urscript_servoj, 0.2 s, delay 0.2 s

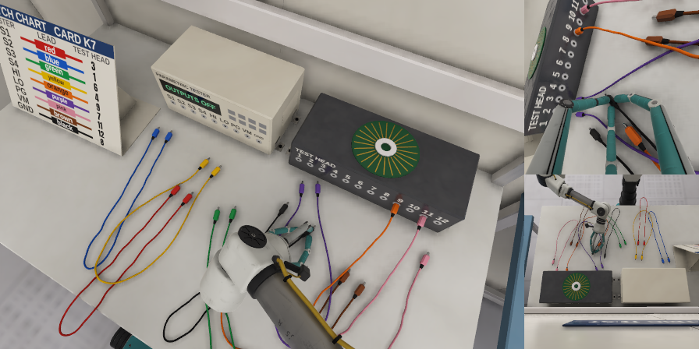R joints 114 57 -115 125 -136 79 99, 608 -289 14, 67 -28 -68, -63 27 -73, 12, tips 0 -11 199, 12 6 199, -11 6 199. Torso joints 263. Base. Camera 386 -288 724, 40 21 -89, 47 -88 0
servoj([1.9927, 1.0001, -2.0149, 2.1756, -2.3799, 1.3807, 1.7290])
rq_move(238)
set_thumb([0.000, -0.011, 0.199])
set_index([0.012, 0.006, 0.199])
set_middle([-0.011, 0.006, 0.199])
set_torso([0.263])
set_base([0.000, 0.000, 0.0000])

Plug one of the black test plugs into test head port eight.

servoj([1.9951, 1.0017, -2.0135, 2.1777, -2.3767, 1.3824, 1.7267])
rq_move(255)
set_thumb([0.000, -0.005, 0.196])
set_index([0.001, 0.001, 0.195])
set_middle([-0.001, 0.001, 0.195])
set_base([0.000, 0.000, -0.0002])
